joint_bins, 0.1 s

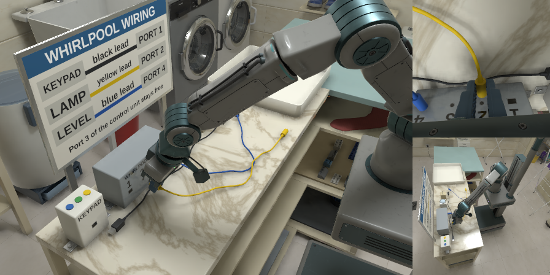R joints -59 43 -29 94 6 30 38, 575 336 47, 39 -4 -92, 7 100 -1, 13. Torso joints 484. Base. Camera 173 844 665, 37 -71 -60, -89 -46 0

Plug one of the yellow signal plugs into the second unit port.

131 129 129 126 128 129 126 0 128 128 128 128
